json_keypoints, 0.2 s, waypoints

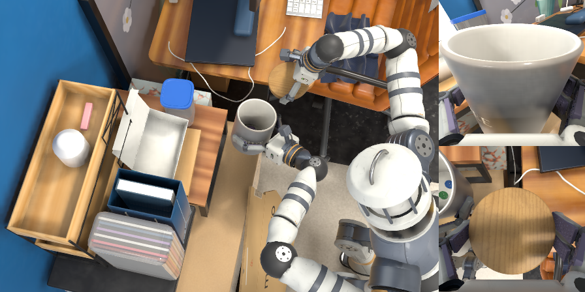R 413 -371 829, 37 -1 -93, -4 -100 0, 113. L 494 -235 787, 85 -47 -24, -53 -81 -24, 110. Camera 397 367 2205, 11 -35 -93, -98 -22 -3
{"right": {"points": [368.4, -369.3, 940.8, 415.5, -304.5, 829.5, 410.8, -437.3, 829.5]}, "left": {"points": [392.4, -178.4, 816.3, 459.7, -288.2, 771.2, 528.1, -182.5, 802.7]}}

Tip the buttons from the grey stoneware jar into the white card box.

{"right": {"points": [368.4, -369.3, 940.3, 415.2, -316.0, 829.1, 411.2, -425.9, 829.0]}, "left": {"points": [410.6, -157.1, 856.9, 490.1, -250.7, 808.6, 542.2, -162.7, 848.9]}}
